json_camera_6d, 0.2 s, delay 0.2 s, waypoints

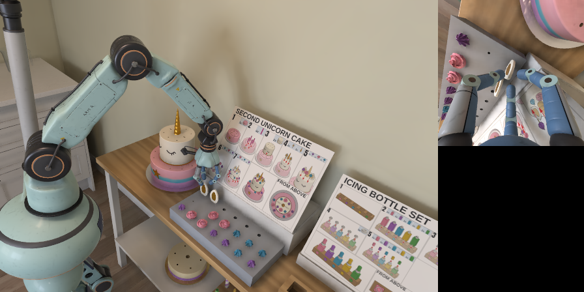R -53 133 1210, -9 84 54, 68 -35 65, 26, tips 0 -21 147, 18 10 147, -18 11 146. Base. Camera 845, 8 -84 -54
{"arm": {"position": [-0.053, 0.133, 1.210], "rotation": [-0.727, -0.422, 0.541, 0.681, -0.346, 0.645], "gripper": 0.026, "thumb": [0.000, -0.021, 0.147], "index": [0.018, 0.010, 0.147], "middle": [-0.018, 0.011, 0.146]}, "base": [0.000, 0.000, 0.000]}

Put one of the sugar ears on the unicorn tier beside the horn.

{"arm": {"position": [-0.056, 0.161, 1.228], "rotation": [-0.727, -0.422, 0.542, 0.681, -0.347, 0.644], "gripper": 0.019, "thumb": [0.000, -0.017, 0.146], "index": [0.014, 0.008, 0.146], "middle": [-0.016, 0.009, 0.145]}, "base": [0.000, 0.000, 0.000]}
